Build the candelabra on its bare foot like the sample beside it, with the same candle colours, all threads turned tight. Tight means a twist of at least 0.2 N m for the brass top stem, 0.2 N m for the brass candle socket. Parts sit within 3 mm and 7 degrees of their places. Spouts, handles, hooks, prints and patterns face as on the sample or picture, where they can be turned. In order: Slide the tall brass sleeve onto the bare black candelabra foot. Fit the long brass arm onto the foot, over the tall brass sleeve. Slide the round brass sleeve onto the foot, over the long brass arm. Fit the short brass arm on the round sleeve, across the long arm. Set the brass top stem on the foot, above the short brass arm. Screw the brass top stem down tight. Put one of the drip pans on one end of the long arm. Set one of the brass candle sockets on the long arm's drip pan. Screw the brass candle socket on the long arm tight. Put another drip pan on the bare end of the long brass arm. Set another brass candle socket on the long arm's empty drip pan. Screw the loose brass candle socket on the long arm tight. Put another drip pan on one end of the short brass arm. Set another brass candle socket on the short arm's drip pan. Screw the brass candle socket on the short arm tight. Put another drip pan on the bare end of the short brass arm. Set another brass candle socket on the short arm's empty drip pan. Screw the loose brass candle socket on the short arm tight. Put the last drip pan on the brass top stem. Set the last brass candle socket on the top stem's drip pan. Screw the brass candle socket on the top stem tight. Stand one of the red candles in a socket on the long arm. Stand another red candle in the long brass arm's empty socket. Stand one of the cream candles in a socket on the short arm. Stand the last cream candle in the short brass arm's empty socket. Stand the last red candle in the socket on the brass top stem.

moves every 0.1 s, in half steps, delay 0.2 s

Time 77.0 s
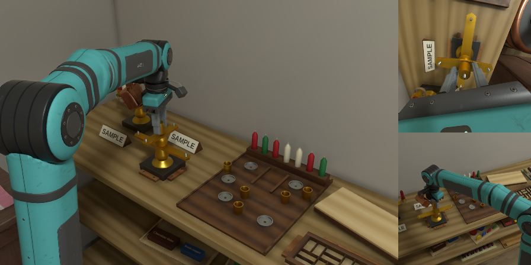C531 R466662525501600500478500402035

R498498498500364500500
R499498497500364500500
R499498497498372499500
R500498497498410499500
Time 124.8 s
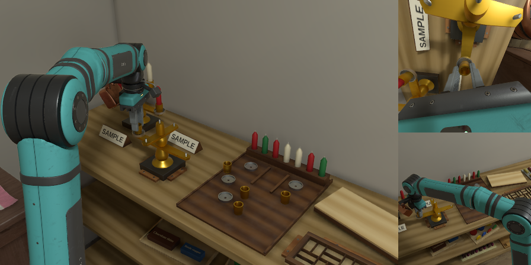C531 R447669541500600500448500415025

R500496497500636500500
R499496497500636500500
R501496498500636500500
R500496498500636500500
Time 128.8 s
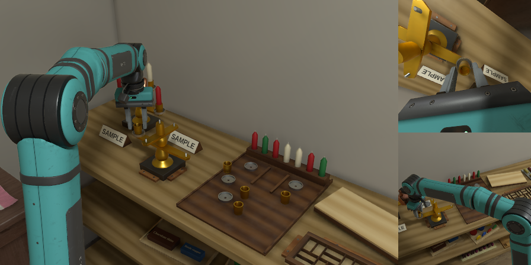C531 R447669541500600500401500488036

R499496497500366500500
R500496497500364500500
R500496497500364500500
R501498497500364500500
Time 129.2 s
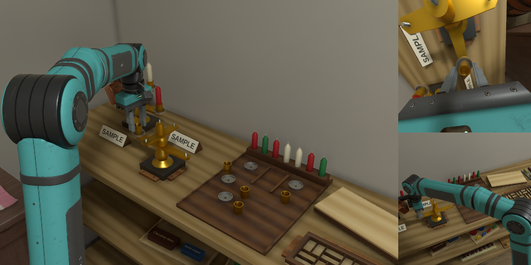C531 R447669541500600500442500418036

R500498498500364500500
R500498498500364500500
R500496498500364500500
R501496498500364500500
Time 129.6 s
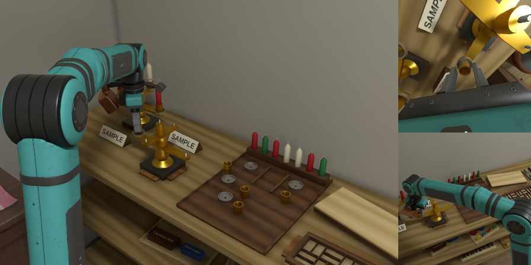C531 R447669541500600500522500402036

R500496497500372500500
R500498497500410500500
hold
hold
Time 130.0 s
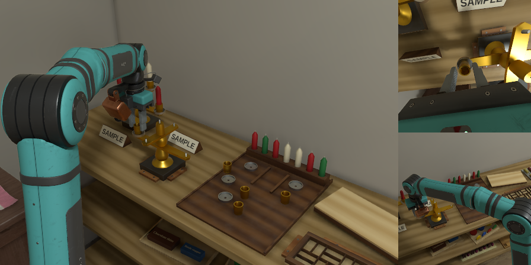C531 R447669541500600500587500450036

hold
hold
R499496498500546500464
R499496498500592500500
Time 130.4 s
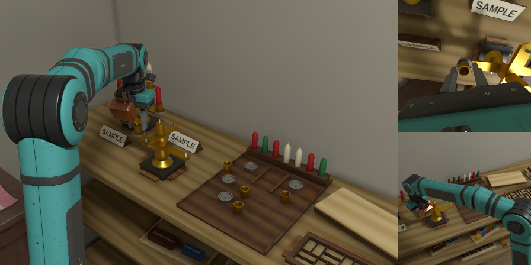C531 R447669541500600500595500468036

R499496498500628500500
R499496498500636500500
R500496497500636500500
R499496497500636500500
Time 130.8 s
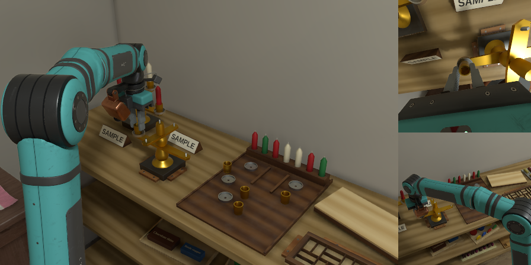C531 R447669541500600500565500424025

R499496497500636500500
R498496498500636500500
R500496498500636500500
R500496498500636500500
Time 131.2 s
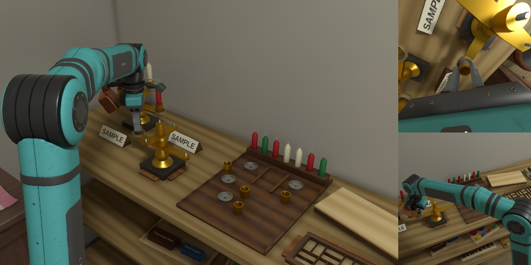C531 R447669541500600500497500400025

R499496498500636500500
R499496498500636500500
R500496497500636500500
R499496497500636500500
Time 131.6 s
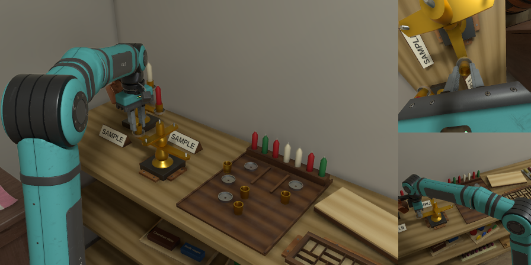C531 R447669541500600500424500435025

R499496498500636500500
R500496498500636500500
R500496498500636500500
R499496498500636500500
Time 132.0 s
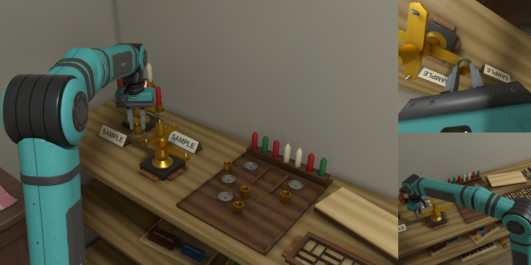C531 R447669541500600500401500513025

R499496498500636500500
R499496499500636500500
R500496497500636500500
R499496497500636500500
